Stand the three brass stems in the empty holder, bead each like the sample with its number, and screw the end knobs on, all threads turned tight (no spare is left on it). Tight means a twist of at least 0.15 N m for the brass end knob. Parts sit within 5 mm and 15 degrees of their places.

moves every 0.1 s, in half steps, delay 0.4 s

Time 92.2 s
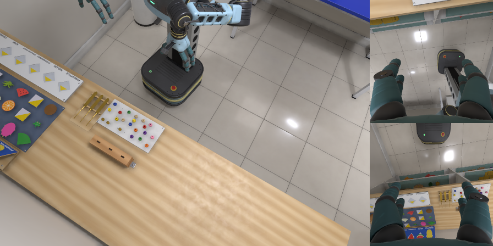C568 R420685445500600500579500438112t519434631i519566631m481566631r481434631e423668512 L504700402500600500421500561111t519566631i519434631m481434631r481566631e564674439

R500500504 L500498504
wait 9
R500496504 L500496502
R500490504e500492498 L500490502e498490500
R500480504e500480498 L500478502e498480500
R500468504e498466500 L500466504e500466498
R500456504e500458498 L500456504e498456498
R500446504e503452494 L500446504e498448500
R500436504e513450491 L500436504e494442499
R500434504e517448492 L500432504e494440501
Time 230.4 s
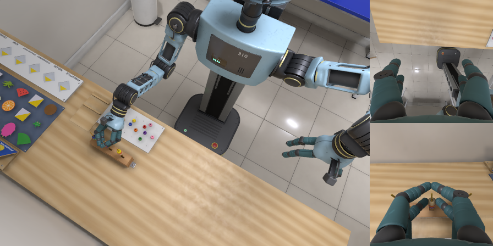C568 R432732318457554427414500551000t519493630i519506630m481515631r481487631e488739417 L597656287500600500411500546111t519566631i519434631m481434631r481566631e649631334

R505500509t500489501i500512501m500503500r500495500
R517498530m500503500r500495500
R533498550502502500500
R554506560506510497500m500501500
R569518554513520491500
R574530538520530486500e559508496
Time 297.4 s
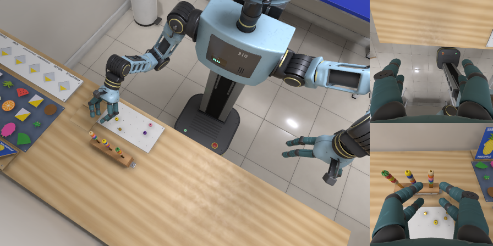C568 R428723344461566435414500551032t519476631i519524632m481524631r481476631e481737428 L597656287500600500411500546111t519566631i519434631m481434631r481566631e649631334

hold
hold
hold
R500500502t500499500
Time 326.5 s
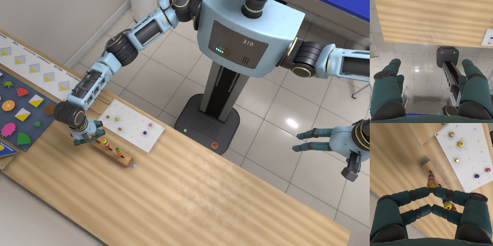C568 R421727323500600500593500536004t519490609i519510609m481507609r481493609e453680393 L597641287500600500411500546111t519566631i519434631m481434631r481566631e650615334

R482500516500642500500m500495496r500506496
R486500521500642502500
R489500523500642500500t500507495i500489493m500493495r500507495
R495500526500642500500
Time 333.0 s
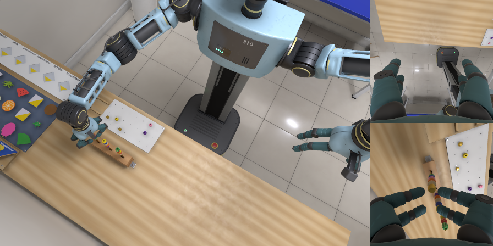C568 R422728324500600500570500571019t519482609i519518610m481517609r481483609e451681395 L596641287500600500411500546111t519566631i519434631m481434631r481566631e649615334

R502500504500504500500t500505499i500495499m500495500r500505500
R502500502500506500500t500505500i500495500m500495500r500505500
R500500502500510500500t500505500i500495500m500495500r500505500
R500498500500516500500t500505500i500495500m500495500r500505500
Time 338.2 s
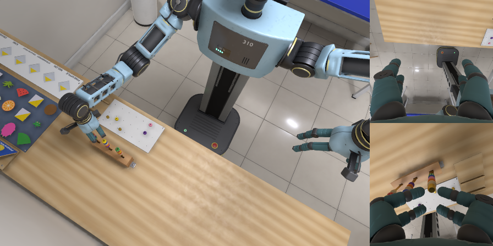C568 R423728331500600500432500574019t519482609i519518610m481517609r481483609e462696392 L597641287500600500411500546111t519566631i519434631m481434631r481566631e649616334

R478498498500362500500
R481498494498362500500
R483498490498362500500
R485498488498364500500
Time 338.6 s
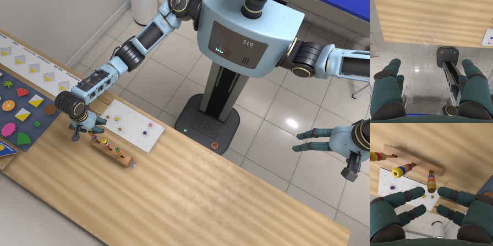C568 R419728332500600500400500491019t519482609i519518610m481517609r481483609e457692396 L596641287500600500411500546111t519566631i519434631m481434631r481566631e649616334

R488498485498364500500
R494498481500362500500
R498498480500362500500
R502498480498362502500
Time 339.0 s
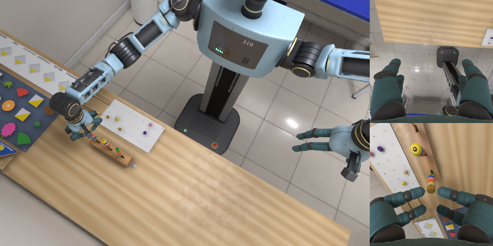C568 R416728331501600500431500428019t519482609i519518610m481517609r481483609e454688396 L596641287500600500411500546111t519566631i519434631m481434631r481566631e649616334

R506498483498364500500
R510498485498364500500
R516498486500362500500
R517498488500362502500
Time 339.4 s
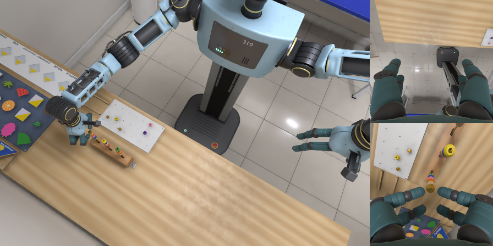C568 R414728327501600500515500401019t519482609i519518610m481517609r481483609e454682392 L596641287500600500411500546111t519566631i519434631m481434631r481566631e649616334

R521498490498362500500
R523498496498364500500
R524500501498364500500
R523498507498362500500e488498517
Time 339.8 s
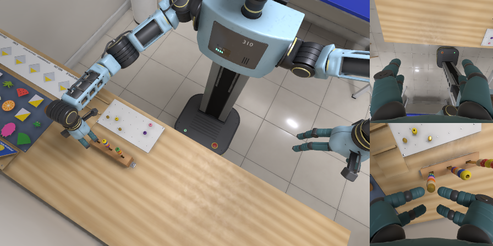C568 R416728324501600500576500436019t519482609i519518610m481517609r481483609e454680390 L596641287500600500411500546111t519566631i519434631m481434631r481566631e649616334

R521500508500370500500
R513498509500408500500
R507500507500452500500
hold
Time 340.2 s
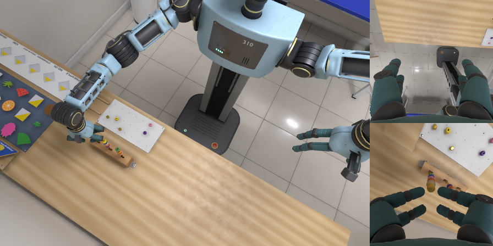C568 R420728323500600500599500511019t519482609i519518610m481517609r481483609e453680391 L596641287500600500411500546111t519566631i519434631m481434631r481566631e649616334

hold
hold
Rt500505500i500494500m500495501r500505500
R502498504500502500500
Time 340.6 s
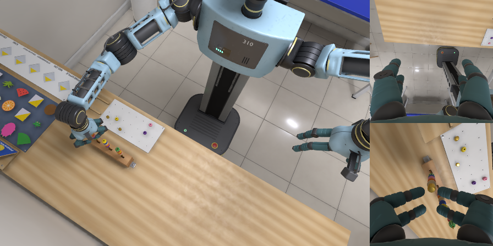C568 R422728324500600500581500558019t519482609i519518610m481517609r481483609e452680394 L596641287500600500411500546111t519566631i519434631m481434631r481566631e650615334

R502498504500504500500t500505500m500495500r500505500
R502498504500506500500t500505500i500494500m500495500r500505500
R500500502500510500500t500505500i500494500m500495500r500505500
R500500500500516500500t500505500m500495500r500505500
R496500500500536500500t500500499i500500499m500495500r500505500
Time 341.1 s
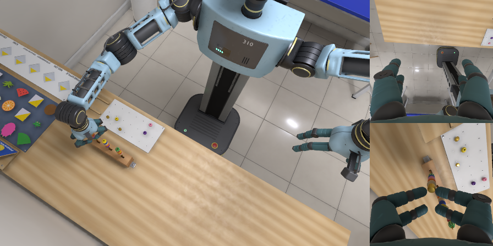C568 R422728324500600500581500558011t519486609i519513610m481513610r481486609e451680394 L596641287500600500411500546111t519566631i519434631m481434631r481566631e650615334

R492500499500562500500t500501499i500498499m500499500r500501500
R484500498500594500500t500507494i500489491m500492493r500508493
R482500498500616500500t500505497i500493495m500496496r500504496
R480500502500630500500i500493496r500503497
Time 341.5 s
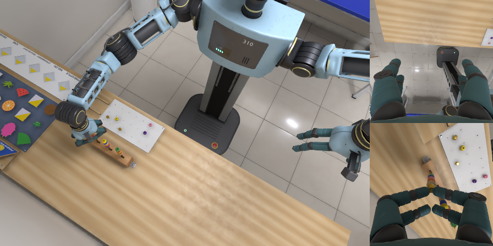C568 R422728324500600500585500552003t519490610i519510611m481508609r481492609e452680394 L597641287500600500411500546111t519566631i519434631m481434631r481566631e650615334

R479500506500636500500i500493495
R481500510500638500500i500492495m500496497r500504497
R482500514500638500500t500506496i500491494
R486500519500638502500
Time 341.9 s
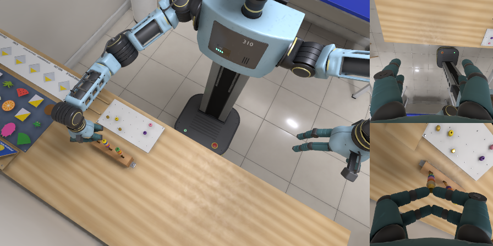C568 R419728323501600500600499500003t519490609i519510610m481506608r481494608e453679392 L596641287500600500411500546111t519566631i519434631m481434631r481566631e649615334

R490500521500638502500t500507496i500490493m500495496r500505496
R493500523500638500500
R497500526500636500500t500507495i500489492m500493495r500506495
R501500526502636500500e498518518
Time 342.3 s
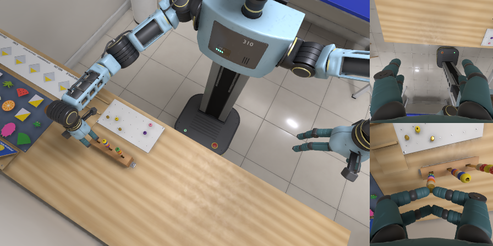C568 R415728325501600500560499420003t519490609i519510610m481506608r481494608e454680391 L597641287500600500411500546111t519566631i519434631m481434631r481566631e650615334

R507500525502638500500t500508494i500488491m500493494r500507495
R512500523500638498500
R514500520500638500500i500487490m500492494r500508494
R518500518500638500500t500509493i500486489m500491493r500509493
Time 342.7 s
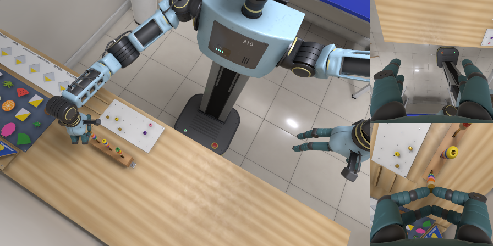C568 R414728328500600500483500401003t519490610i519510610m481505607r481494607e453684394 L597641287500600500411500546111t519566631i519434631m481434631r481566631e650615334

R521500512502638500500
R523500509500638500500t500510492i500485488m500491492r500510492
R524500505500636498500
R522500500500628500500t500511491i500484487m500490491r500510491
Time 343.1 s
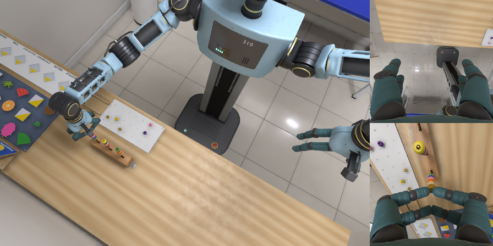C568 R416728331500600500423500437003t519490610i519510610m481505607r481494607e454687396 L596641287500600500411500546111t519566631i519434631m481434631r481566631e649615334

R520500498502616500500
R517500496502600500500i500483485m500489490r500511490
R515500496500584500500
R510500497500564500500t500512490i500482484m500488489r500512490
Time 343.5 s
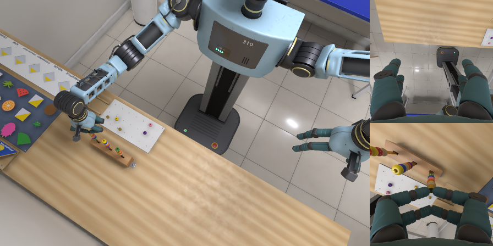C568 R420728332500600499402501522003t519490610i519510610m481505607r481495607e458693396 L596641287500600500411500546111t519566631i519434631m481434631r481566631e649615334

R506500499500546500500
R504500500500526500500t500513489i500481483m500487488r500513488
hold
R502500502500504500500
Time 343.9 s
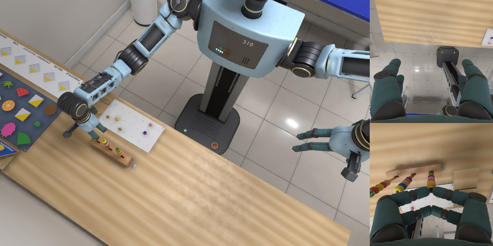C568 R422728331500600500424500565003t519490610i519510610m481505607r481495606e461695394 L597641287500600500411500546111t519566631i519434631m481434631r481566631e649615334

Rt500514488i500480481m500486486r500514487
hold
R502500502500504500500
R502500500500518500500t500514487i500479479m500485485r500515485
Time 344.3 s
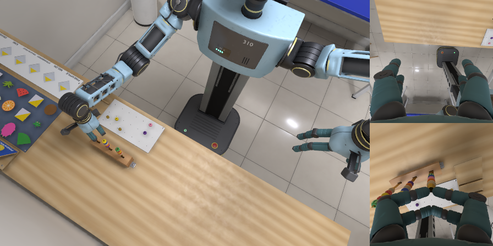C568 R423728331500600500435500576003t519490610i519509610m481505607r481495606e462696393 L597641287500600500411500546111t519566631i519434631m481434631r481566631e649615334

R504500498500538500500
R507498495500558498500t500515486i500478478m500484484r500516484
R507500493500570500500e510496485
R505500490500574500500
R503500492500574500500
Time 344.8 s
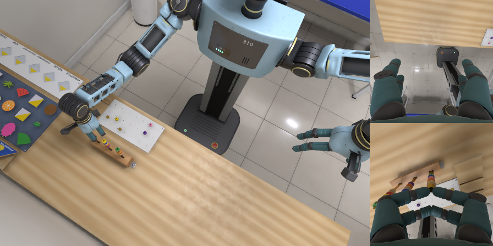C568 R423728330500600500440500580003t519490609i519509610m481505606r481495606e463696392 L597641287500600500411500546111t519566631i519434631m481434631r481566631e649615334

R503500492500564500500
R502500496500552500500
R502500496500538500500
R500498498498528500500
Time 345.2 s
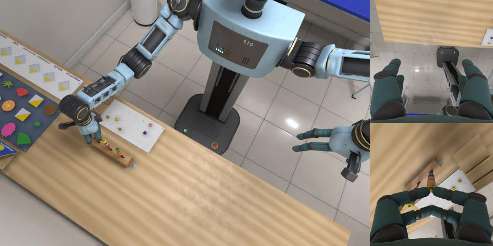C568 R424728328500600500481500598003t519490609i519509610m481505606r481495606e465695389 L597641287500600500411500546111t519566631i519434631m481434631r481566631e650615334

hold
hold
hold
R502500504500502500500
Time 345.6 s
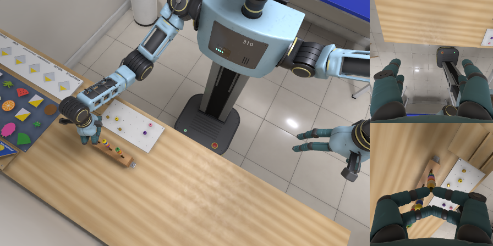C568 R424728327500600500505500600003t519490609i519509610m481505606r481495606e466695387 L596641287500600500411500546111t519566631i519434631m481434631r481566631e650615334

hold
Rt500512490i500482484m500487488r500513489
Rt500504497i500493495m500495496r500505496
Rt500499500i500501500m500501500r500499500
Rt500496500i500504500m500503500r500497500
Rt500494500i500506500m500505500r500495500
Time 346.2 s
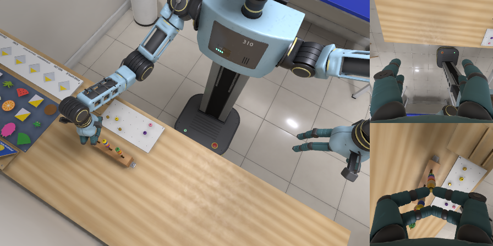C568 R424728327500600500510500600003t519490609i519509610m481505606r481495606e467695387 L597641287500600500411500546111t519566631i519434631m481434631r481566631e650615334

Rt500489500i500511500m500511501r500489501
R500498502t500493500i500508500
Rt500497500i500505500m500508502r500492502
Ri500501499
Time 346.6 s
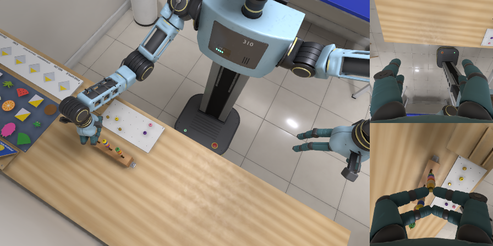C568 R424728327500600500510500599007t519488609i519511610m481507607r481493607e467695387 L597641287500600500411500546111t519566631i519434631m481434631r481566631e650615334

hold
Rm500502500
R500498502m500501500r500499500
hold
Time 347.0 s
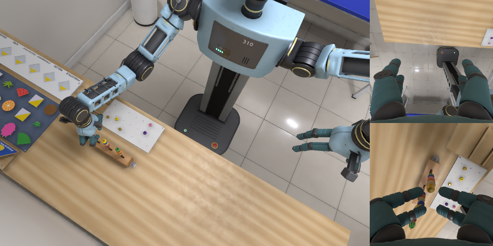C568 R424728327500600500510500599023t519480609i519520610m481517609r481482609e467695387 L596641287500600500411500546111t519566631i519434631m481434631r481566631e649615334

R500496502
R502492504500498500500
R505476509500488500500e489496509
R510462519498472502500e456490539
R520466540498442500500e434494575
R531482564500410500500e429498601
R538496578502388498500e434496612
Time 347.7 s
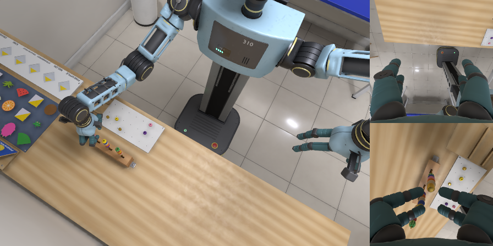C568 R424726327500600500508500600022t519481609i519519609m481519609r481481609e466695387 L597641287500600500411500546111t519566631i519434631m481434631r481566631e649615334

R538500580502376498500e433476618
R536500578502374496500e431448619
R534502576502374496500e437430614
R530504574502374496500e455436600
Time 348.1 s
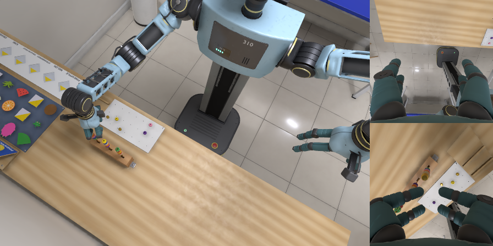C568 R427722334499600499473500596022t519481609i519519609m481519609r481481609e458695397 L597641287500600500411500546111t519566631i519434631m481434631r481566631e649615334

R527510567500374496500e473454582
R515524546500374496500e488476553
R504542523500374496500e495490526
R494558503500374498500
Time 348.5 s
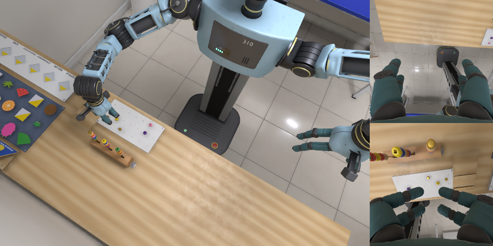C568 R434722348498600500411499545022t519481609i519519609m481519609r481481609e445685422 L596641287500600500411500546111t519566631i519434631m481434631r481566631e649615334

R489564493500374498500
R489566487500374500500
R494566485500374500500
R496566481498374500500
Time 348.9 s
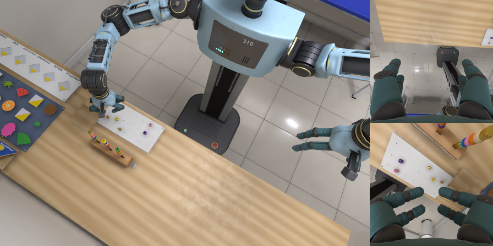C568 R435727353500600500402500481022t519481609i519519609m481519609r481481609e443682429 L596641287500600500411500546111t519566631i519434631m481434631r481566631e649615334

R498568480498374500500
R502568478498376502500
R506572479498380502500
R508582483498406502500
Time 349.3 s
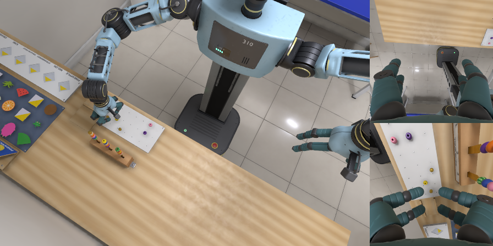C568 R433740351501600500449501414022t519481609i519519609m481519609r481481609e444685426 L596641287500600500411500546111t519566631i519434631m481434631r481566631e649615334

R507588491500438500500
R506580497500470500500
R504560500
R502536502
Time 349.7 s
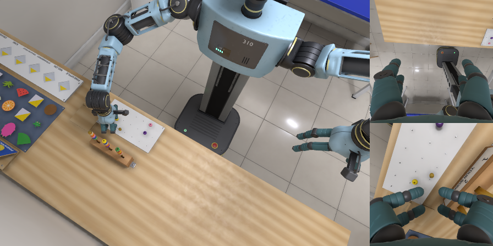C568 R434753347501600500516500401022t519481609i519519609m481519609r481481609e446689422 L596641287500600500411500546111t519566631i519434631m481434631r481566631e649615334

R500518502
R498508502
hold
hold
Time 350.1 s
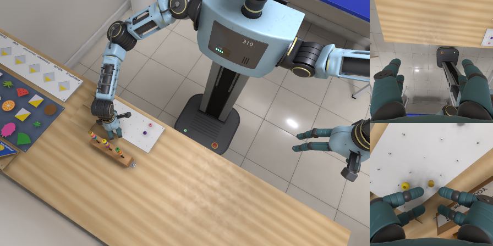C568 R434764346501600500529500404022t519481609i519519609m481519609r481481609e448692419 L596641287500600500411500546111t519566631i519434631m481434631r481566631e649615334

hold
hold
hold
R500518504500512502500
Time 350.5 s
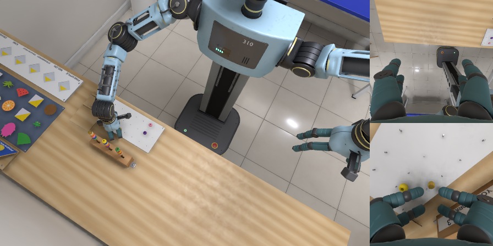C568 R434766346501600500529500404022t519481609i519519609m481519609r481481609e449693419 L596641287500600500411500546111t519566631i519434631m481434631r481566631e649615334

R499534506500522502500
R499538506500520500500
R500526502
R500514502
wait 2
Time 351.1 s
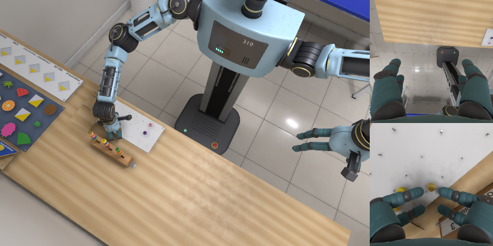C568 R434770346500600500520500402022t519481609i519519609m481519609r481481609e450695418 L596641287500600500411500546111t519566631i519434631m481434631r481566631e649615334

hold
Rt500505500i500495500m500495500r500505500
hold
Rt500505500i500495500m500495500r500505500
Rt500505500i500495500m500495500r500505500
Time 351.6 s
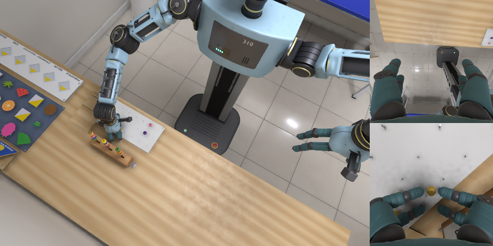C568 R434772346501600500519500402022t519481609i519519609m481519609r481481609e450695418 L596641287500600500411500546111t519566631i519434631m481434631r481566631e649615334

Rt500505500i500495500m500495500r500505500
Rt500499500i500501500m500495500r500505500
R502500502t500499499m500495500r500505500
Rt500499499i500501499m500495500r500505500
Rm500495500r500505500
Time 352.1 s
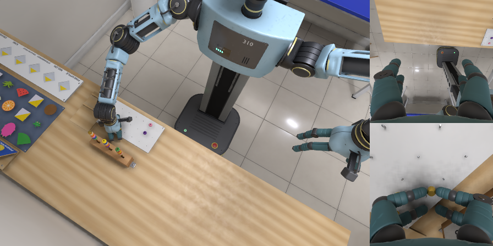C568 R434772346501600500519500402010t519487609i519514609m481513609r481487609e450695418 L596641287500600500411500546111t519566631i519434631m481434631r481566631e649615334

Rt500502499i500497499m500499499r500501499
Rt500504497i500493496m500496496r500504496
Rt500506496i500490494m500493493r500507493
Rt500506496
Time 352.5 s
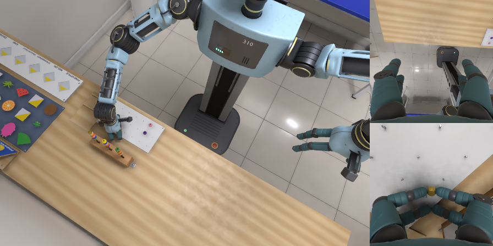C568 R434772346501600500519500402012t519486609i519515609m481507609r481493609e450695418 L596641287500600500411500546111t519566631i519434631m481434631r481566631e649615334

Ri500491495m500493495r500507495
hold
hold
hold
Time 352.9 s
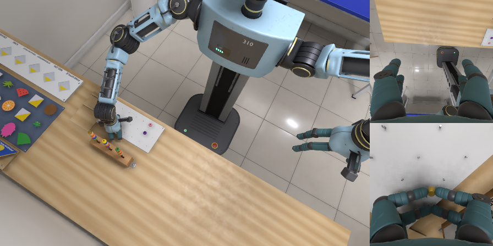C568 R434772346500600500519500402008t519488608i519512608m481506607r481494607e450695418 L596641287500600500411500546111t519566631i519434631m481434631r481566631e649615334

hold
hold
hold
hold
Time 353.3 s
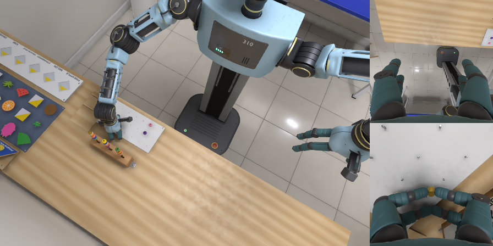C568 R434772346501600500519500402008t519488608i519512608m481505607r481494607e450695418 L596641287500600500411500546111t519566631i519434631m481434631r481566631e649615334

hold
R502490500
R502478500
R500452500500496500500
R500428500500486500500
R502404496500456500500
R507390491500422500500
R509386487500398500500
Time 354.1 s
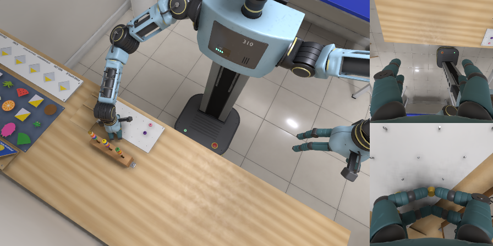C568 R434770346501600500519500402008t519488608i519512608m481505607r481494607e450694419 L596641287500600500411500546111t519566631i519434631m481434631r481566631e649615334

R511384487500386500500
R513386489500382500500
R517388490500382500500
R522404482500382500500
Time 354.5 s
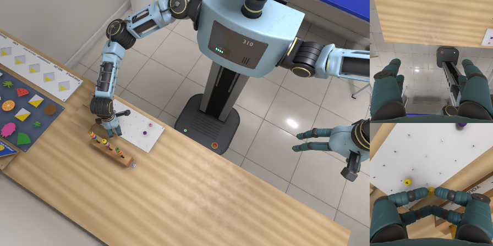C568 R434754345500600500546500411008t519488608i519512608m481505607r481494607e446688420 L596641287500600500411500546111t519566631i519434631m481434631r481566631e649615334

R527422471502382500500
R531446457502382500500
R534464445500382500500
R535474439500382500500
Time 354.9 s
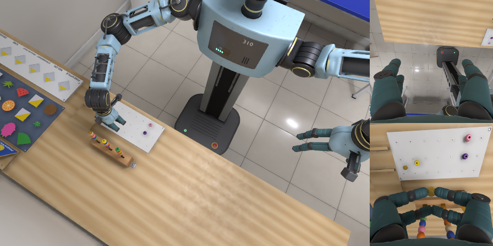C568 R436737343500600499589500454008t519488608i519512608m481505607r481494607e444683420 L596641287500600500411500546111t519566631i519434631m481434631r481566631e649615334

R529480439500384500500
R506490428500394500500
R480502421498410500500
R467510430498432500500
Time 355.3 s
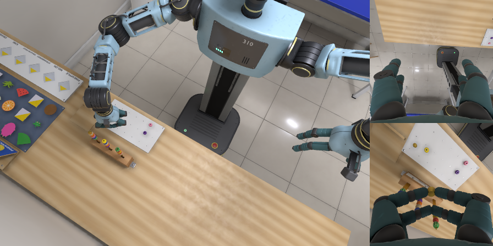C568 R441726336500600500598500522008t519488608i519512608m481505607r481494607e444680413 L596641287500600500411500546111t519566631i519434631m481434631r481566631e649615334

R470510446498454502500
R481508472498474502500
R493506487t500505497i500491493
R498506500
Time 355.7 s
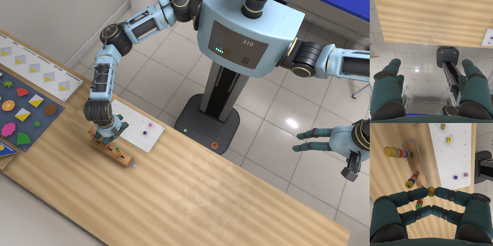C568 R442724322501600501560499580008t519488608i519512608m481505607r481494607e449677396 L597641287500600500411500546111t519566631i519434631m481434631r481566631e649615334

R502504502
hold
hold
hold
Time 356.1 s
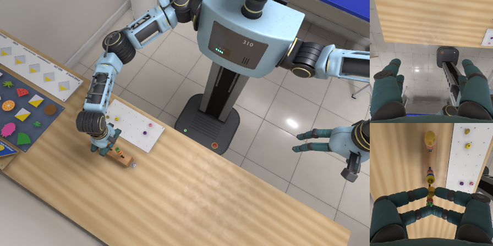C568 R439726317501600500547499588008t519488608i519512608m481505607r481494607e451676392 L596641287500600500411500546111t519566631i519434631m481434631r481566631e650615334

hold
hold
R493502505
R487506509
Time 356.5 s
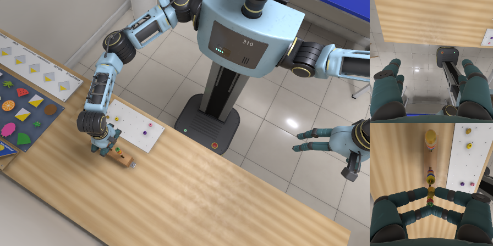C568 R439727317500600500547500588008t519488608i519512608m481505607r481494607e451676392 L596641287500600500411500546111t519566631i519434631m481434631r481566631e649615334

R485508508
R489506507
R496506504
R500504504
R502506502
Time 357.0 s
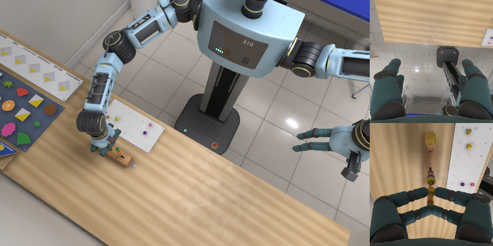C568 R438727317500600500547500588008t519488608i519512608m481505607r481494607e451677393 L597641287500600500411500546111t519566631i519434631m481434631r481566631e649615334

R502506502
R500506502
R500504502
hold
